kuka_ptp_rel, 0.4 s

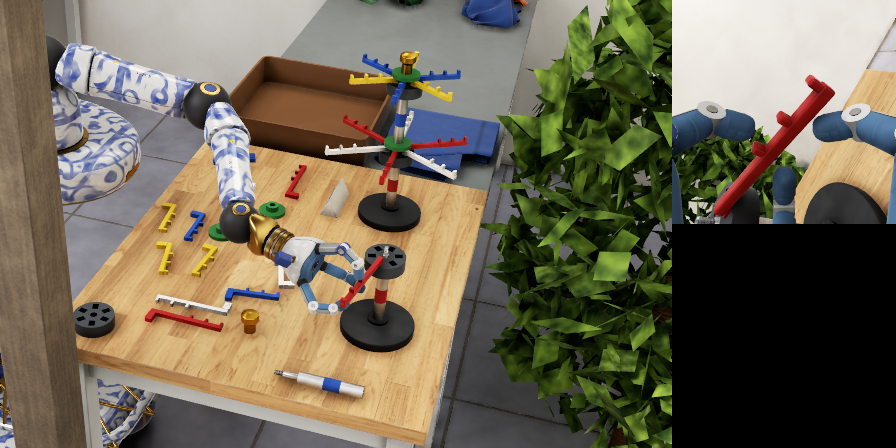R joints -16 98 -79 79 6 -48 -100, 797 -276 158, 95 -27 -15, -15 2 -99, 45, tips 0 -31 133, 26 15 133, -27 15 133. Torso joints 587. Base. Camera 1036 -1544 1132, -19 82 -55, 96 27 7

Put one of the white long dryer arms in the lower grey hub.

PTP_REL {A1 -4.00, A2 -0.50, A3 0.63, A4 9.12, A5 -0.04, A6 -5.12, A7 0.54}
GRIP(45.5)
